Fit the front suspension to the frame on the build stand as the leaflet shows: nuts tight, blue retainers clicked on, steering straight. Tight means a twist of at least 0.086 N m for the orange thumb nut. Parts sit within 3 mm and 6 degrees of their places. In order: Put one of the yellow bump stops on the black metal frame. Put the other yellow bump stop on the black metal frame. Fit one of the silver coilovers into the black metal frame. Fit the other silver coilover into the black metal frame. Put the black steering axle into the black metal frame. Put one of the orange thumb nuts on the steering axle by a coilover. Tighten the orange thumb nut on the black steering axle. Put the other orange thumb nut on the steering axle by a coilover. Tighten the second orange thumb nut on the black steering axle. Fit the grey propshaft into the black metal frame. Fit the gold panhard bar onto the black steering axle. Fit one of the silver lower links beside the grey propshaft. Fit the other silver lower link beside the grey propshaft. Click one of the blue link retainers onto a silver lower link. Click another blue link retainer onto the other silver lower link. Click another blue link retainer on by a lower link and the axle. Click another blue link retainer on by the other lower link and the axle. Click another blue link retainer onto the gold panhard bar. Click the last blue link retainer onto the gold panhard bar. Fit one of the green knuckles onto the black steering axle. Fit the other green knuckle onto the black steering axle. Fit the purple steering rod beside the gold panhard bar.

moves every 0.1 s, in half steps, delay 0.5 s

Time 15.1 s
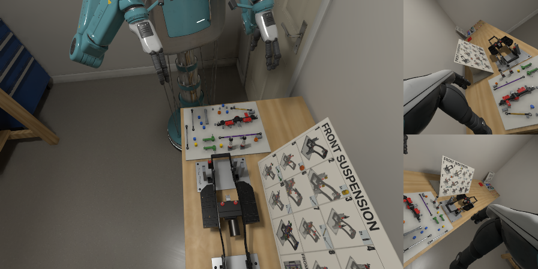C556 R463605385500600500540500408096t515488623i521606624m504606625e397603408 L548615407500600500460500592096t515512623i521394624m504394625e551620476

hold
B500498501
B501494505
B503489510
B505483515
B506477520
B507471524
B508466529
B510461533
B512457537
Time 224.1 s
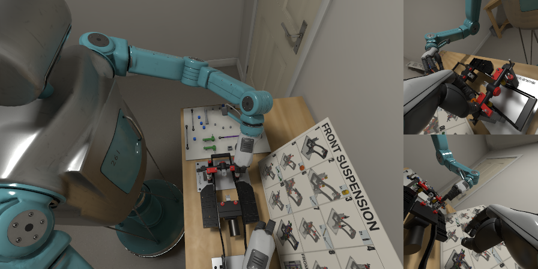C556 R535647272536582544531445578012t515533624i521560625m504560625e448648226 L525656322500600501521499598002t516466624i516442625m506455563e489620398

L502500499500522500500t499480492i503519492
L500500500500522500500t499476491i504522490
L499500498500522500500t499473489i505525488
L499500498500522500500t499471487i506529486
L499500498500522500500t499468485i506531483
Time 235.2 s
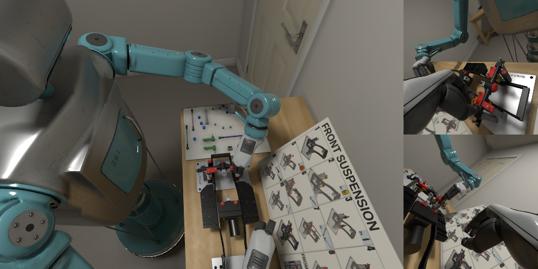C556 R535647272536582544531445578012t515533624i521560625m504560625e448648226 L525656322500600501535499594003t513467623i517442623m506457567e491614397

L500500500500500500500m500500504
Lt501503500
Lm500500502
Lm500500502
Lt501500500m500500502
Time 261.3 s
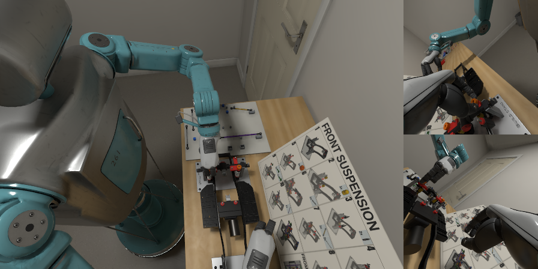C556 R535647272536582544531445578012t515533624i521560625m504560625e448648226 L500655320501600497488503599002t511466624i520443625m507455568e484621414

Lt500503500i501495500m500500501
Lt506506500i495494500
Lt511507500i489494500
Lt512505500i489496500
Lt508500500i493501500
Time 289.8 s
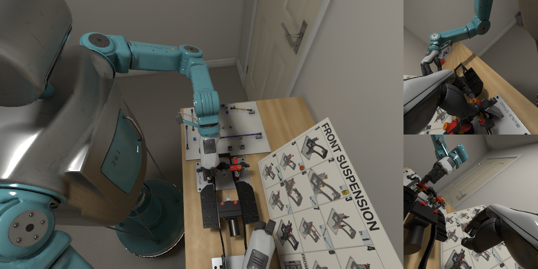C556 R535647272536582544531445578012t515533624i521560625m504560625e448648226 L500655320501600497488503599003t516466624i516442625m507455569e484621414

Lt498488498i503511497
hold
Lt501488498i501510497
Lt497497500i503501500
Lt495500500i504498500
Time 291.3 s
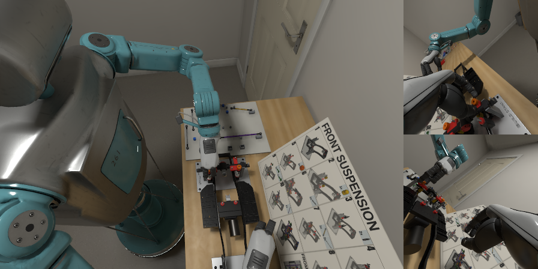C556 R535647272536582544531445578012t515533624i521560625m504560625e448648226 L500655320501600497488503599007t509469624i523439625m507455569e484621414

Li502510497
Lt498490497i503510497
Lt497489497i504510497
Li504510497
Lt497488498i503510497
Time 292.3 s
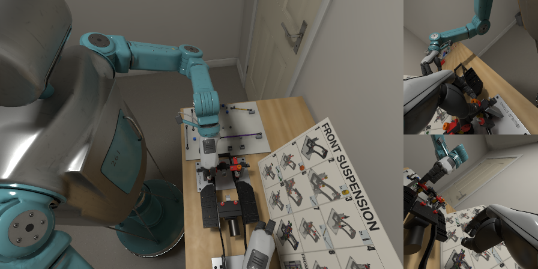C556 R535647272536582544531445578012t515533624i521560625m504560625e448648226 L500655320501600497488503599002t513466624i520443625m507455569e484621414

Lt498502500i502496500
Lt503505500i497494500
Lt509507500i491494500
Lt512506500i488495500
Lt510502500i492499500
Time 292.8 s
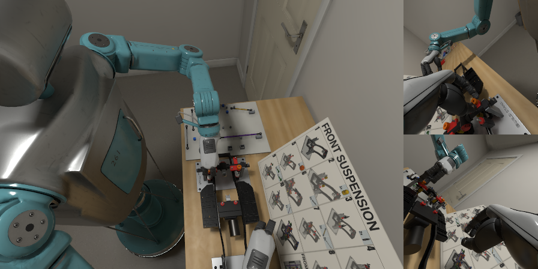C556 R535647272536582544531445578012t515533624i521560625m504560625e448648226 L500655320501600497487503599000t506464624i526445625m507455569e484621414

Lt505496499i496505499
Lt502490498i500511498
Lt501488497i501512497
Lt499490498
Lt498491498i502509497
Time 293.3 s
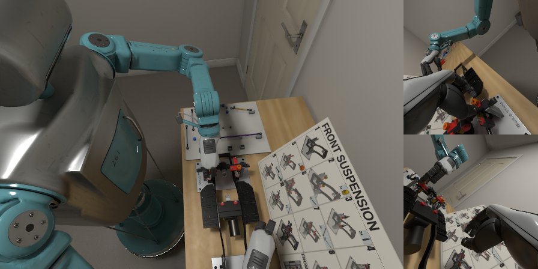C556 R535647272536582544531445578012t515533624i521560625m504560625e448648226 L500655320501600497488503599008t511470624i520438625m507455569e484621414

Lt497490498
Li503510497
Lt498489497i504510497
Lt498488497i504511497
Li503511497
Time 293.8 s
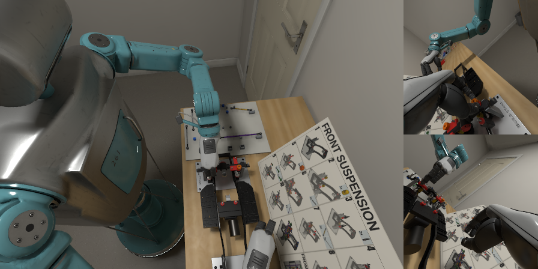C556 R535647272536582544531445578012t515533624i521560625m504560625e448648226 L500655320501600497488503599003t516466624i516442625m507455569e484621414

Lt499488498
Lt501488498i500511497
Lt496498500i503501500
Lt495501500i505498500
hold
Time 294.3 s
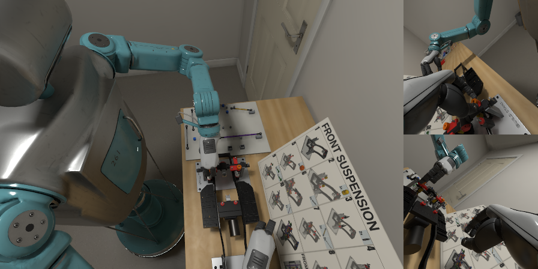C556 R535647272536582544531445578012t515533624i521560625m504560625e448648226 L500655320501600497488503599001t511465624i521443625m507455569e484621414

Lt501504500i500495500
Lt507506500i493493500
Lt512506500i489494500
Lt511504499i490497499
Lt507499499i494502499
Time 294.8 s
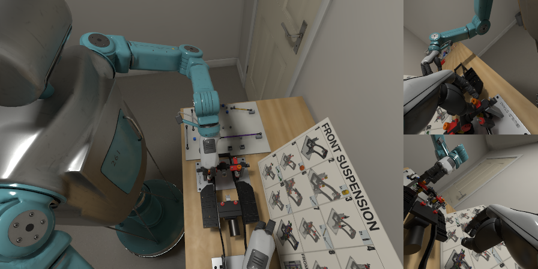C556 R535647272536582544531445578012t515533624i521560625m504560625e448648226 L500655320501600497488503599000t505464624i526445625m507455569e484621414

Lt503492498i499508498
Lt501488498i501512498
Lt499490498i502511498
Lt498491498
L500502500
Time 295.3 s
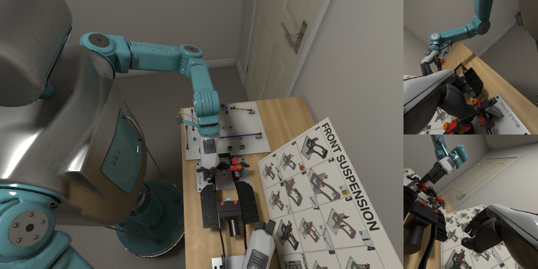C556 R535647272536582544531445578012t515533624i521560625m504560625e448648226 L500655320501600497488503599009t514470624i518438625m507455569e484621414

Lt498490498i503510497
Lt497489498
Li503510497
Lt498488497i503511496
Lt499487497i502511497
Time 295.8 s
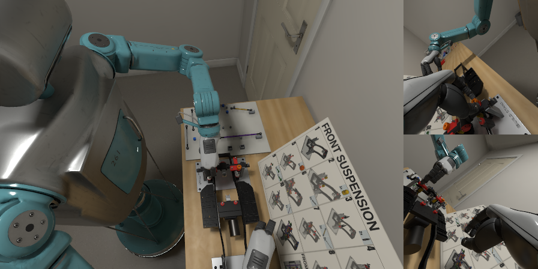C556 R535647272536582544531445578012t515533624i521560625m504560625e448648226 L500655320501600497488503599003t515466624i516442625m507455569e484621414

Li501511497
Lt497497500i503501500
Lt495500500i504498500
Lt496501500i505497500
Lt498503500i501496500
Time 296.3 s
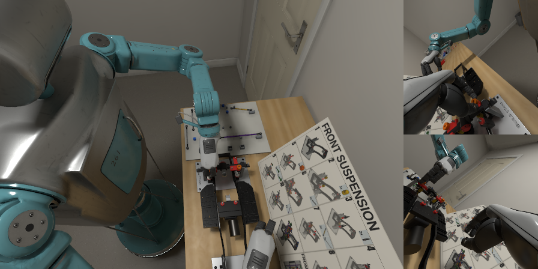C556 R535647272536582544531445578012t515533624i521560625m504560625e448648226 L500655320501600497488503599001t510465624i521443625m507455569e484621414

Lt505505500i496494500
Lt510506500i490494500
Lt512505499i489495500
Lt509501499i493500500
Lt504495499i497506499
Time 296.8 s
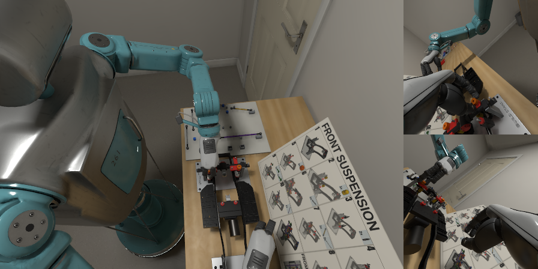C556 R535647272536582544531445578012t515533624i521560625m504560625e448648226 L500655320501600497488503599000t504464624i527445625m507455569e484621414

Lt502489498i501511498
Lt501488498i501512497
Lt498490498
Li502509497
Lt497490497i503509497
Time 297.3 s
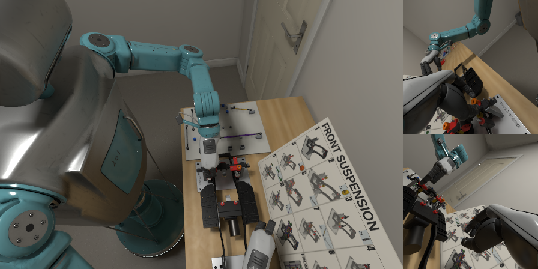C556 R535647272536582544531445578012t515533624i521560625m504560625e448648226 L500655320501600497488503599009t515470624i517438625m507455569e484621414

Lt497489497i503510497
Li503510497
Lt498488498i503510497
Lt498488498i503511497
Lt499487498
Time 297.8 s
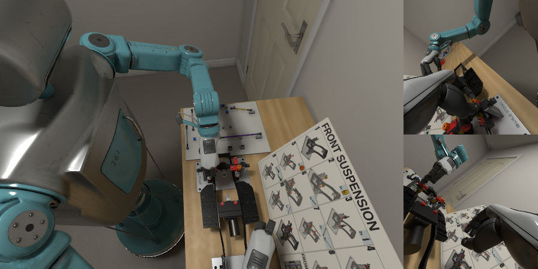C556 R535647272536582544531445578012t515533624i521560625m504560625e448648226 L500655320501600497488503599003t515466624i516442625m507455569e484621414

Li500510497
Lt495498499i503499500
Lt493500499i504497500
Lt495502499i503496500
Lt501505500i499494500
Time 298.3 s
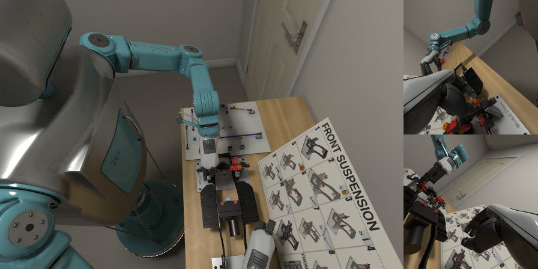C556 R535647272536582544531445578012t515533624i521560625m504560625e448648226 L500655320501600497488503599000t511465625i522444625m507455569e483621414

Lt508507500i492493500
Lt512506500i489494500
Lt511502500i491498500
Lt506497499i495504499
Lt503491498i500510498
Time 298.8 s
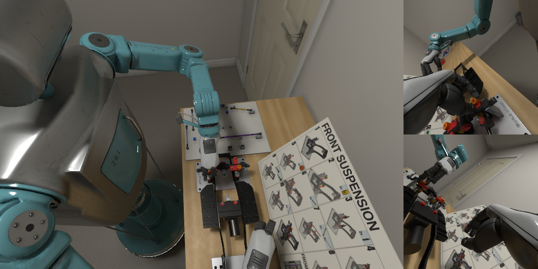C556 R535647272536582544531445578012t515533624i521560625m504560625e448648226 L500655320501600497487503599000t503464624i527444625m507455569e484621414

Lt501488497i501512497
Lt498490498
Li502510498
Lt497490497i502510497
Li503510497
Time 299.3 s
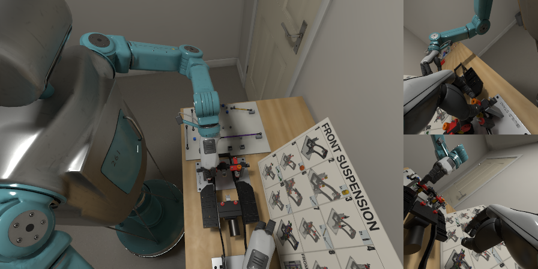C556 R535647272536582544531445578012t515533624i521560625m504560625e448648226 L500655320501600497488503599008t516470624i516438625m507455569e484621414

Lt497489497i503510496
Lt497488498i504510497
Li503510497
Lt499487498i502510497
Li500510497
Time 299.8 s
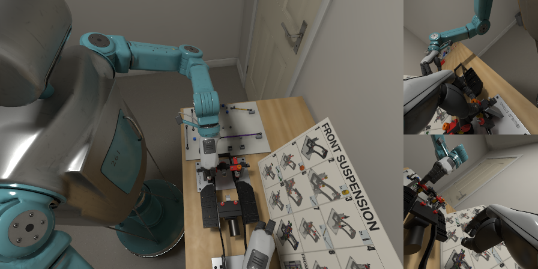C556 R535647272536582544531445578012t515533624i521560625m504560625e448648226 L500655320501600497488503599003t515467624i517442625m507455569e484621414

Lt495497499i503501500
Lt493500499i504498500
Li504497500
Lt499503500i501495500
Lt506506500i495494500
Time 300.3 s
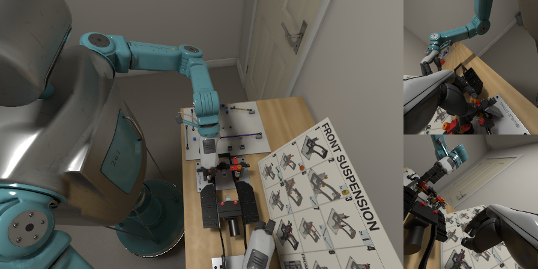C556 R535647272536582544531445578012t515533624i521560625m504560625e448648226 L500655320501600497488503599000t510465625i523445625m507455569e483621414

Lt511507500i490494500
Lt512505500i489496500
Lt508500499i493501499
Lt504493499i498507499
Lt501488498i501511498
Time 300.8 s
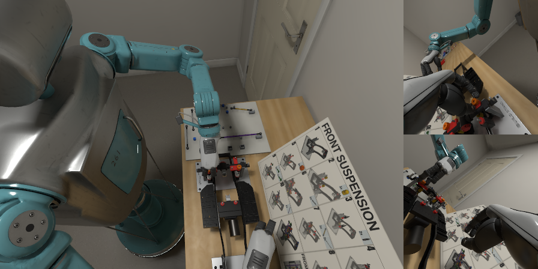C556 R535647272536582544531445578012t515533624i521560625m504560625e448648226 L500655320501600497488503599000t503464624i528443625m507455569e484621414

Lt498489498i501511498
hold
Lt497491497i502510497
Lt498490497
Lt497489497i504510496
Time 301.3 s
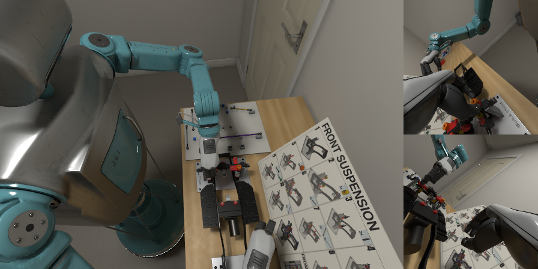C556 R535647272536582544531445578012t515533624i521560625m504560625e448648226 L500655320501600497488503599006t517469624i516440624m507455569e484621414

Li504510497
Lt497488498i504510497
Lt498488498i502510497
Lt499488498i501510497
Lt495497499i502501500
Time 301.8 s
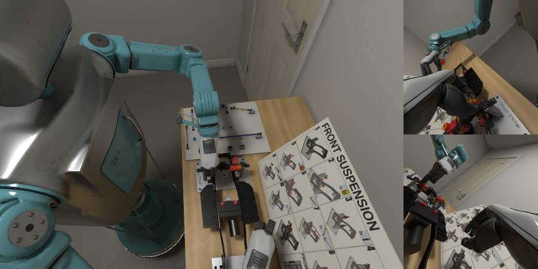C556 R535647272536582544531445578012t515533624i521560625m504560625e448648226 L500655320501600497488503599003t515466624i517442625m507455569e484621414

Lt494499499i503498500
Lt493501499i504496500
Lt497502500i502496500
Lt503505500i497494500
Lt510506500i492494500
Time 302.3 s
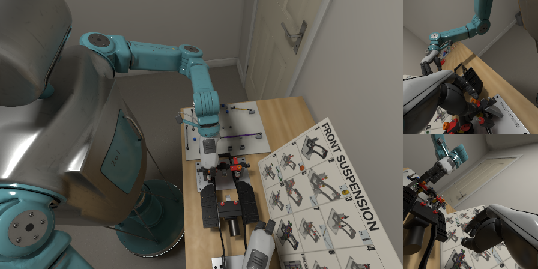C556 R535647272536582544531445578012t515533624i521560625m504560625e448648226 L500655320501600497487503599000t509464625i524447625m507455569e483621414

Lt513505500i489495500
Lt510502500i492499500
Lt505496499i496505499
Lt502490498i500510498
Lt500488498i501512498
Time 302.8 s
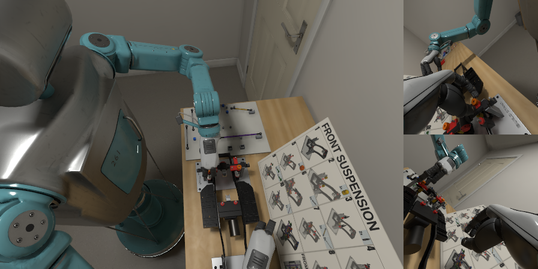C556 R535647272536582544531445578012t515533624i521560625m504560625e448648226 L500655320501600497488503599004t505467624i525441625m507455569e484621414

Lt498490498
Li502510497
Lt498490497
Lt498490497i504510496
Lt497489497
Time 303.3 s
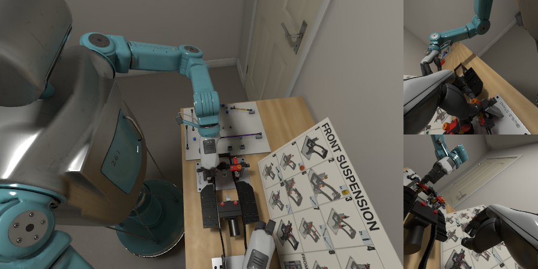C556 R535647272536582544531445578012t515533624i521560625m504560625e448648226 L500655320501600497488503599004t516467624i516441624m507455569e484621414

Lt497488497i503510497
Lt498487498i502510498
hold
Li501510497
Lt496498499i504500499
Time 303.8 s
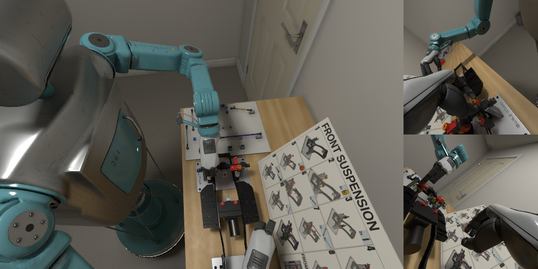C556 R535647272536582544531445578012t515533624i521560625m504560625e448648226 L500655320501600497488503599002t514466624i519443625m507455569e484621414

Lt494500499i506497500
Lt495501499i504495500
Lt500504499i500494500
Lt507506500i493493500
Lt512506500i489494500
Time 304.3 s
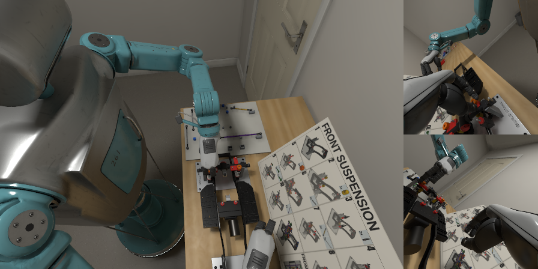C556 R535647272536582544531445578012t515533624i521560625m504560625e448648226 L500655320501600497487503599000t508464625i524447625m507455569e483621414

Lt511503500i490497500
Lt507498500i494502500
Lt503492499i499508499
Lt501488498i501512498
Lt498490498i501511498
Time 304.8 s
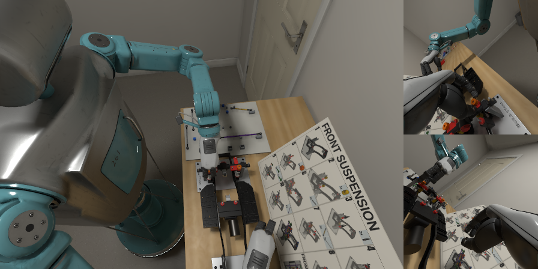C556 R535647272536582544531445578012t515533624i521560625m504560625e448648226 L500655320501600497488503599006t508468624i524440625m507455569e484621414

Li501509497
Lt497491498i502509497
Li503509496
Lt497489497i504509497
Lt497489497
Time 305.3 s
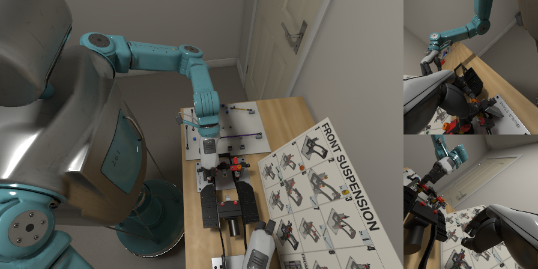C556 R535647272536582544531445578012t515533624i521560625m504560625e448648226 L500655320501600497488503599002t517466624i516442625m507455569e484621414

Lt497488497i503510497
hold
Lt499488498
Lt495497499i503500500
Lt493499499i505498500
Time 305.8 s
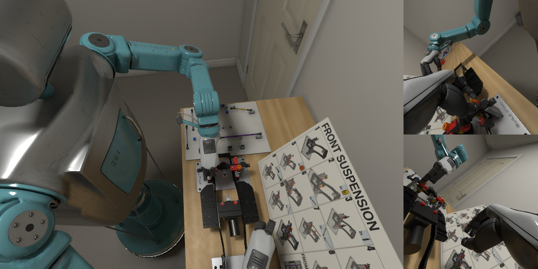C556 R535647272536582544531445578012t515533624i521560625m504560625e448648226 L500655320501600497488503599001t513466624i519444625m507455569e484621414

Lt493500499i506497500
Lt497502499i502495500
Lt504505500i496493501
Lt510506500i490493501
Lt512505500i488495500
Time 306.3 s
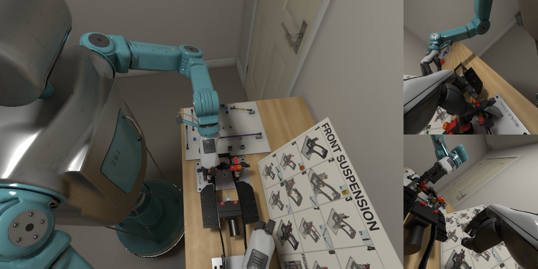C556 R535647272536582544531445578012t515533624i521560625m504560625e448648226 L500655320501600497487503599000t508465625i524446624m507455569e483621415

Lt509501500i492500500
Lt505495499i497506499
Lt502489498i501512498
Lt501488498i502512498
Lt498491498i501510497
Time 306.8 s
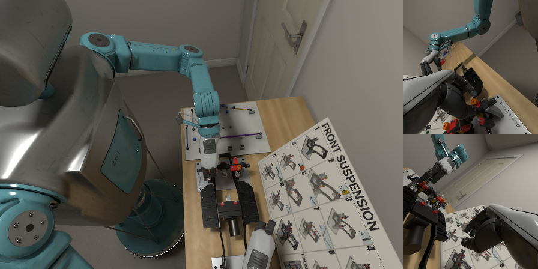C556 R535647272536582544531445578012t515533624i521560625m504560625e448648226 L500655320501600497488503599008t510469624i521438625m507455569e484621414

Lt497491498i501509497
Li502509497
Lt497490497i504509497
Lt497489497
Lt497488498i503510497
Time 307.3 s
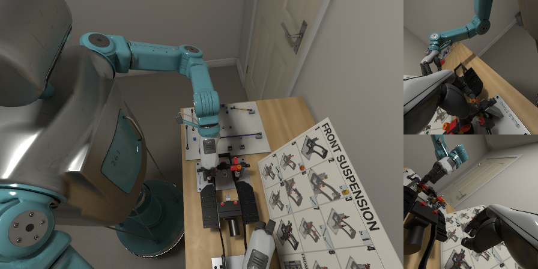C556 R535647272536582544531445578012t515533624i521560625m504560625e448648226 L500655320501600497488503599002t517466624i517442625m507455569e484621414

Li502510497
Lt499488498
Li501509497
Lt494498499i504499500
Lt492500499i505497500
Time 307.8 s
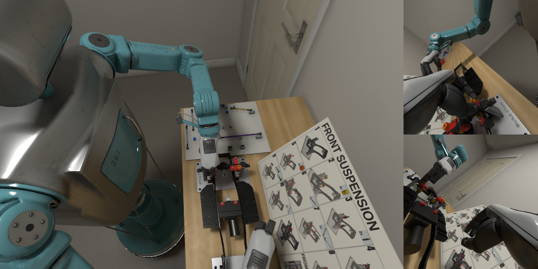C556 R535647272536582544531445578012t515533624i521560625m504560625e448648226 L500655320501600497487503599001t513465624i520444625m507455569e483621414

Lt493501499i503495500
Lt500504499i499494500
Lt508506500i492493501
Lt513506500i489494501
Lt511503500i491498500
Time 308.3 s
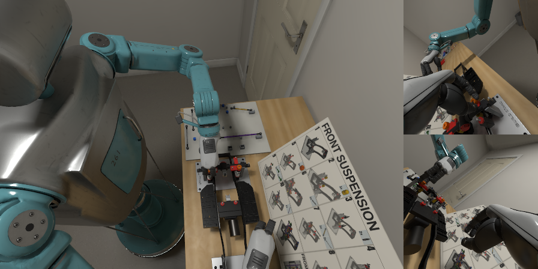C556 R535647272536582544531445578012t515533624i521560625m504560625e448648226 L500655320501600497487503599000t508465625i525447625m507455569e483621415

Lt506497499i495504499
Lt502491498i499509498
Lt501488498i501512498
Lt498490498i502510498
hold
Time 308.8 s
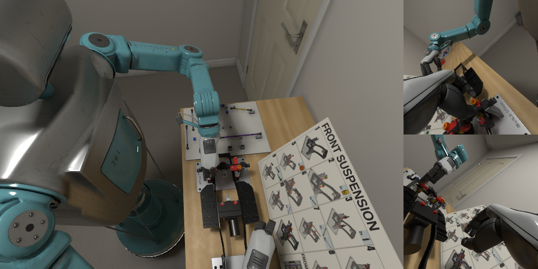C556 R535647272536582544531445578012t515533624i521560625m504560625e448648226 L500655320501600497488503599009t513470624i519437625m507455569e484621414

Lt497490497
Li503509496
Lt497489497i503510496
Lt497488498i504510497
Lt497487498i503510497
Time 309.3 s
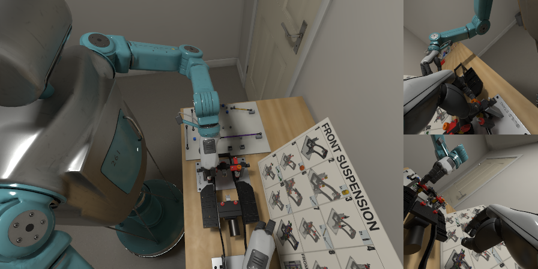C556 R535647272536582544531445578012t515533624i521560625m504560625e448648226 L500655320501600497488503599003t516467624i516442625m507455569e484621414

Li502510497
Li500510497
Lt495497499i503500500
Lt493500499i505498500
Lt493500499i504497500
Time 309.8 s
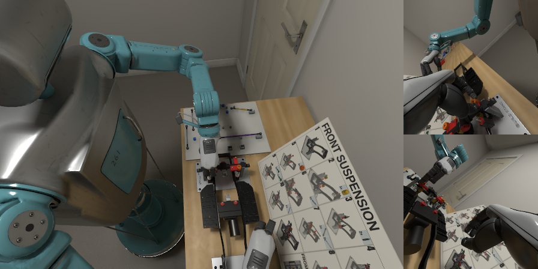C556 R535647272536582544531445578012t515533624i521560625m504560625e448648226 L500655320501600497487503599001t512466624i521444625m507455569e483621414

Lt498502499i500495500
Lt505506500i494493500
Lt511506500i490494500
Lt512505500i490496500
Lt509499500i494501500
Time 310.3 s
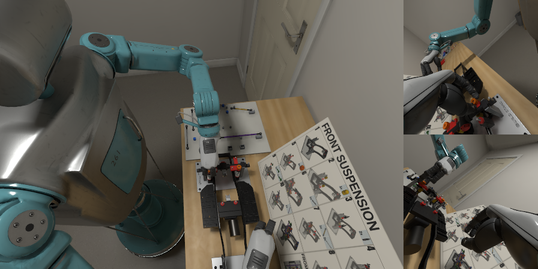C556 R535647272536582544531445578012t515533624i521560625m504560625e448648226 L500655320501600497487503599000t505465624i527445625m507455569e483621414

Lt504493499i498507499
Lt502488498i501512498
Lt498489497i501511497
hold
Li502509497
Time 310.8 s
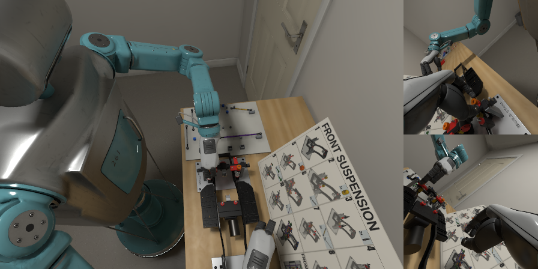C556 R535647272536582544531445578012t515533624i521560625m504560625e448648226 L500655320501600497488503599009t514470624i517438625m507455569e484621414

Lt498490497i503509497
Lt498489497i504510497
Lt497489498
Lt497488498i503511497
Lt497487498i502511497
hold
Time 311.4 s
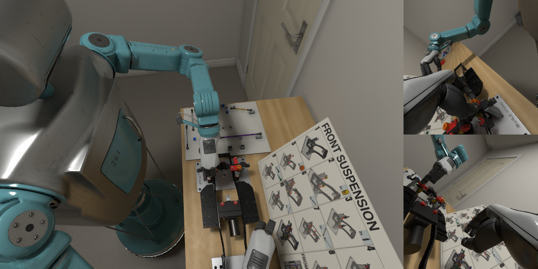C556 R535647272536582544531445578012t515533624i521560625m504560625e448648226 L500655320501600497488503599003t515466624i516442625m507455569e484621414

Lt494496499i503502500
Lt493498499i504498500
Lt492500499i505496500
Lt496502499i502496500
Lt503504499i497494500
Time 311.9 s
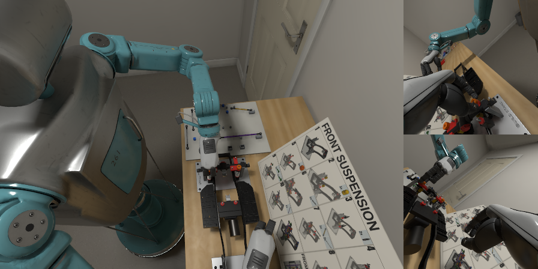C556 R535647272536582544531445578012t515533624i521560625m504560625e448648226 L500655320501600497488503599000t511465625i523446625m507455569e484621414

Lt509506500i491494500
L500502500t513505500i489495500
Lt510502500i492499500
Lt505496499i496504499
Lt502490498i500510498
